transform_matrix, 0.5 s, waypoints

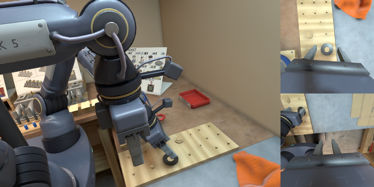R 323 -316 282, 0 0 -100, 0 -100 0, 30. L 456 -142 83, 45 -7 -89, -17 -99 0, 70. Base. Camera 300 -563 525, 18 87 -45, 95 -28 -16
right matrix: 1.000 -0.005 0.003 0.323 -0.005 -1.000 0.001 -0.316 0.003 -0.001 -1.000 0.282; gripper: 0.030
left matrix: 0.878 -0.167 0.448 0.456 -0.149 -0.986 -0.074 -0.142 0.454 -0.002 -0.891 0.083; gripper: 0.070
base: 0.000 0.000 0.000

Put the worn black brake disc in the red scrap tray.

right matrix: 1.000 -0.005 0.002 0.323 -0.005 -1.000 0.002 -0.315 0.002 -0.002 -1.000 0.282
left matrix: 0.870 -0.167 0.464 0.456 -0.147 -0.986 -0.079 -0.144 0.470 0.001 -0.883 0.059
